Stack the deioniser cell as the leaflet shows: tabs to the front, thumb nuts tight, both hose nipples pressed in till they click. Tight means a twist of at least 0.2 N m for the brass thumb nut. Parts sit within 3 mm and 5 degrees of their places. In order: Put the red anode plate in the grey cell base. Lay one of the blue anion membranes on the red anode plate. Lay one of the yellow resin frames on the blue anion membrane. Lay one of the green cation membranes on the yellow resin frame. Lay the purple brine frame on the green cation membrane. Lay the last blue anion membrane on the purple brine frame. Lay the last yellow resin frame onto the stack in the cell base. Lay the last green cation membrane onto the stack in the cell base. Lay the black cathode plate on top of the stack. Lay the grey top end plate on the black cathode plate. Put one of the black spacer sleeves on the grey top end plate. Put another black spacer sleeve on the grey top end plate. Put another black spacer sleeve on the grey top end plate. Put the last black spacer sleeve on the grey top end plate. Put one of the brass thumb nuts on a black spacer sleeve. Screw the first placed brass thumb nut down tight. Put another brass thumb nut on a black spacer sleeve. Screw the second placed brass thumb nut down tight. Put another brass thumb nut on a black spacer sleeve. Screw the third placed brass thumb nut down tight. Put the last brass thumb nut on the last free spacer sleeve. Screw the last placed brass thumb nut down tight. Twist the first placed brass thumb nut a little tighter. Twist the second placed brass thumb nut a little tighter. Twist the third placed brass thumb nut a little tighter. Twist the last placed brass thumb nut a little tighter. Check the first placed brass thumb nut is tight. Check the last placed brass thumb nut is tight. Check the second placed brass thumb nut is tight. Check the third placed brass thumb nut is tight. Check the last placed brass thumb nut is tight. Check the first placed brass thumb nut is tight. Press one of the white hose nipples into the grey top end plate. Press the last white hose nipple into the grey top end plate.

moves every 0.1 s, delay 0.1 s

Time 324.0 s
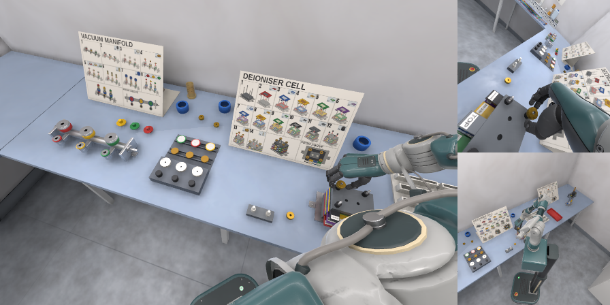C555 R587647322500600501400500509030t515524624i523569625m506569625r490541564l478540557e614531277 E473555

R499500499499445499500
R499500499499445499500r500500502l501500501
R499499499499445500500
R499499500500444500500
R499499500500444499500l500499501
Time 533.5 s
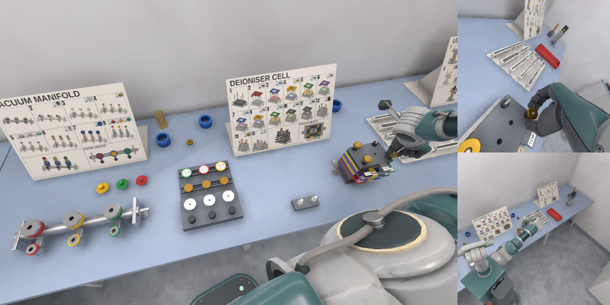C555 R639646351500600500594500533021t515527625i524562626m507563626r491540566l479539560e614539283 E473555

Rt500503499i500499499m500499499
Rt501510498i499499498m500499498r499500499l500501499
R498500498t501516496i499497498m499497497r500500497l500500497
Rt502517495i499494498m499494497l501500497
Rt502515496i499493498r500500497l501500497
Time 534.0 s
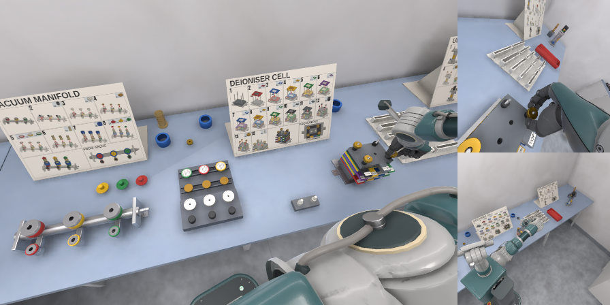C555 R638647351500600500594500533018t515530624i524562625m506563625r490540564l479539558e614539282 E473555

Rm500493498r500500497l501501497
hold
Rt501514496r500500497l500500498
Rr500500497l500500498
hold
Rr500501498l500501498
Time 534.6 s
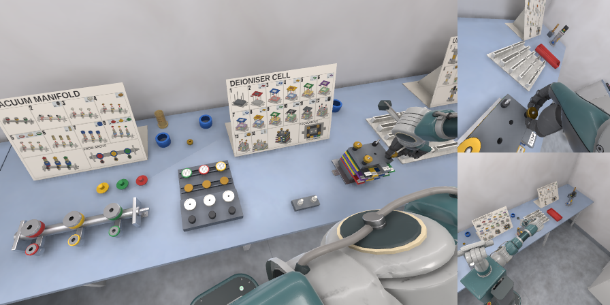C555 R639647351500600500594500533017t515529624i524561625m506562625r491540559l479540554e614539282 E473555

Rt502522493i498489497m500491496
Rt503527489i498487495m499488494r499501499
R500499499501504499500t503528489r499501499l500501499
R500499499501509499500t503529489i497486495m499487494
R500499499500514500500m500488495r500501499
R500499499500515500500r500501499l500501499
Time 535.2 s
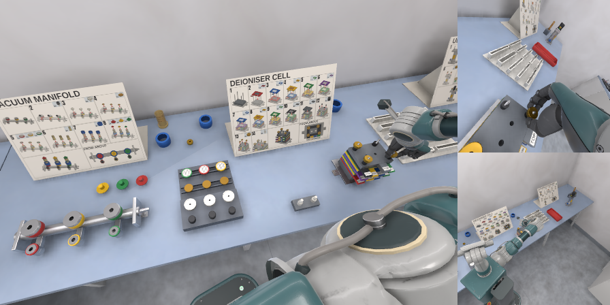C555 R639647351500600500597500523016t513530624i524560625m505561625r490541557l478541552e614541284 E473555

R500499498500516500500
R500499498500515500500
R500499498500516500500t508528489m500487494r500501499
R500499497500516500500
R500499497500516500500t511529489
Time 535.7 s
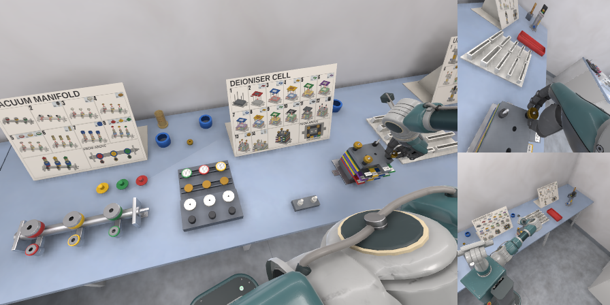C555 R639647351500600500600500497015t509530624i524559625m506562625r490542556l478542551e613544286 E473555

R500499497500515500500
R500499497500513500500
R500499498500510500500t513529489m499486494
R500499498500507500500
R500499498500506500500t515529489
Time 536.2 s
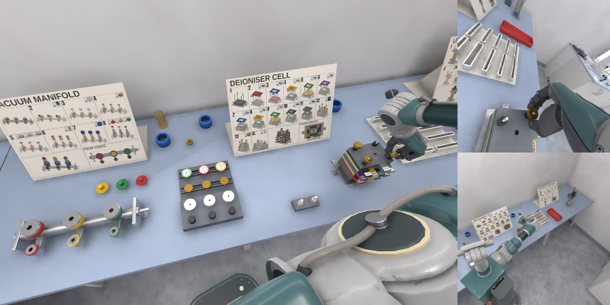C555 R639647351500600500598500478015t508530624i524559625m507561625r490543556l478542551e613547289 E473555

R500499498500506500500
R500499498500506500500t516529489
R500499498500505500500
R500499498500505500500t517530489i497487495
R500499498500506500500
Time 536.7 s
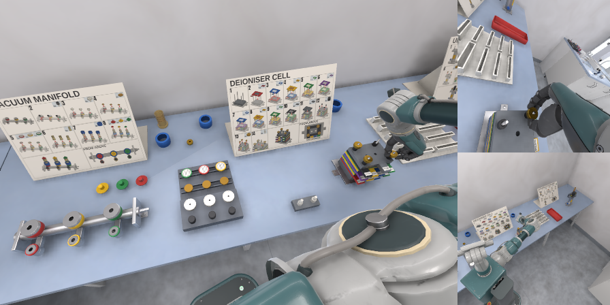C555 R639647351500600500596500470015t509530624i524559625m507561625r490543556l478542551e612549290 E473555

R500499498500506500500
R499499499501506500500t517530488
R499499499501506500500
R499499499500506500500
R500500499500505500500
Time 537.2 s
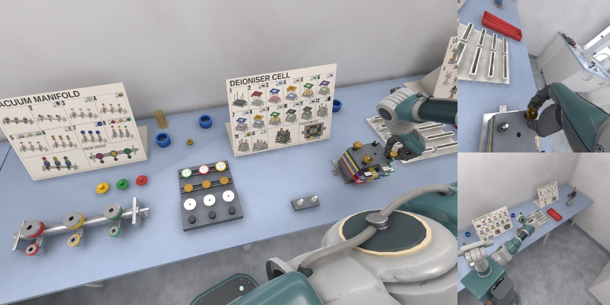C555 R639646351500600500592500462016t511529624i523560625m507561625r490543556l478542551e612550291 E473555

R500500499500506500500
R500499499500506500500
R500499499500506500500t517531487i498486494
R500500499500505500500
R500500499500508500500
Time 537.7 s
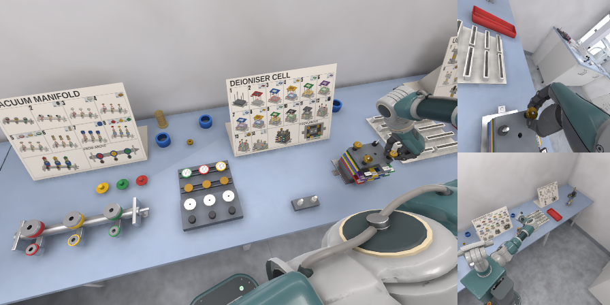C555 R639646351500600500589500455016t511529624i524560625m507561625r490543556l478542551e611552292 E473555

R500499499500512500500
R500499499501513500500
R500499499501510500500
R500499499500507500500
R500499499500506500500
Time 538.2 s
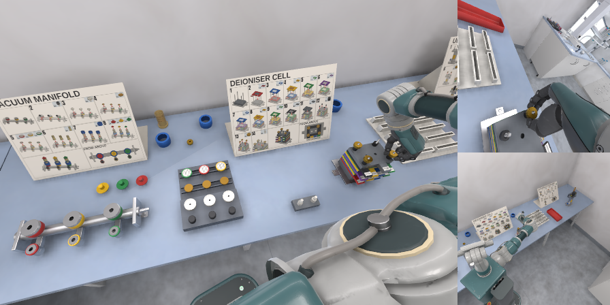C555 R639646351500600500581500441016t512530624i524560625m507561625r490543556l478542551e610554294 E473555

R500499499500506500500
R500499499500506500500
R500499499500508500500
R500499499501511500500i497485494
R500500499501511500500
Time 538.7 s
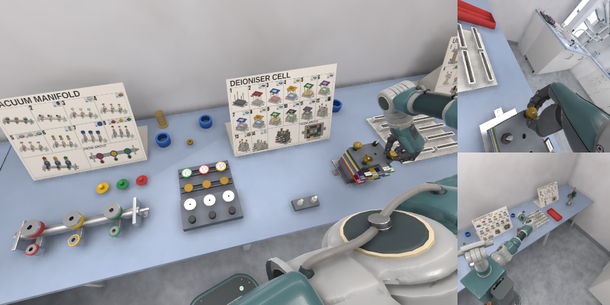C555 R639646351500600500573500432016t512530624i524560625m507561625r490543556l478542551e609556296 E473555

R500499499500507500500
R499499499500498500500
hold
hold
R500499499
